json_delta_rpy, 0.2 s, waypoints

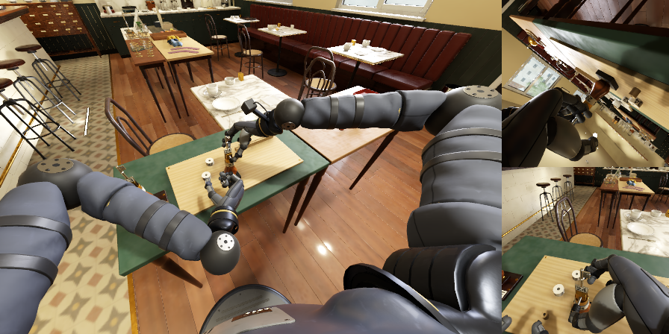R 528 -84 972, -8 56 -83, 99 15 0, 56, tips 15 12 124, 24 82 125, 6 82 126, -10 41 66, -21 39 59. L 444 -17 950, 94 35 -2, -33 88 34, 31, tips 15 -24 124, 24 -70 125, 6 -70 125, -10 -40 66, -21 -39 59. Base. Camera 125 -24 1336, 64 -20 -74, -30 -95 0

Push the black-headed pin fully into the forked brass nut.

{"right": {"position": {"x": -1.1, "y": 2.5, "z": -9.1}, "rotation": {"roll": 0.2, "pitch": 0.2, "yaw": 0.1}, "thumb": {"thumb_x": 0.1, "thumb_y": 0.1, "thumb_z": 0.0}, "index": {"index_x": 0.0, "index_y": 0.2, "index_z": 0.0}, "middle": {"middle_x": -0.1, "middle_y": 1.0, "middle_z": -0.1}, "ring": {"ring_x": 0.0, "ring_y": 0.0, "ring_z": -0.4}, "little": {"little_x": 0.3, "little_y": 0.0, "little_z": 0.1}}, "left": {"position": {"x": 0.2, "y": 0.3, "z": -0.1}, "grip": 0.33, "thumb": {"thumb_x": 0.1, "thumb_y": 0.0, "thumb_z": 0.0}, "index": {"index_x": 0.0, "index_y": 0.1, "index_z": 0.0}, "middle": {"middle_x": -0.1, "middle_y": -0.9, "middle_z": -0.4}, "ring": {"ring_x": -0.1, "ring_y": -0.6, "ring_z": -0.9}, "little": {"little_x": -0.1, "little_y": -0.3, "little_z": -0.8}}}
